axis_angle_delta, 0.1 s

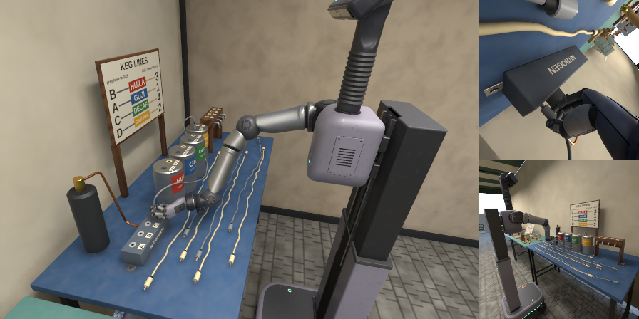R 635 56 96, 97 -22 -10, 21 97 -10, 9, tips 14 29 104, 20 53 105, 5 48 105, -8 36 47. Base. Camera 227 743 726, 14 -87 -48, -98 -18 5

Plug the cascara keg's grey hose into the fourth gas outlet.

position: 0.0 -0.3 -1.4; rotation: 0.99 -0.13 -0.11 4.7; gripper: 0.0; thumb: 0.1 1.8 -0.7; index: -0.1 -0.9 -0.3; middle: 0.0 -0.8 -0.4; ring: 0.0 0.0 0.0
